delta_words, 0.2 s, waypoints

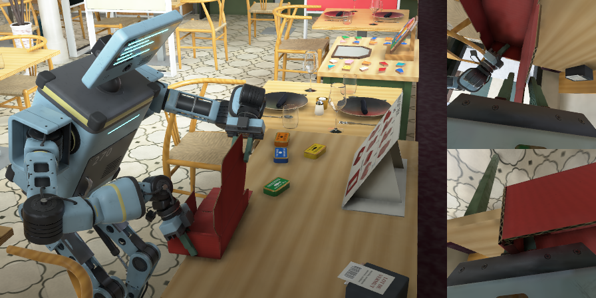R -117 891 1275, 45 88 -14, 29 0 96, 9. L 21 694 1453, -22 65 -73, 96 0 -29, 30. Base. Camera 1692, -2 42 91, 100 4 0

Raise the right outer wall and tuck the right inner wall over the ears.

R left 1 down 1 tipaway 0 close 9 L right 8 up 29 away 39 tipaway 0 close 16 B500500500
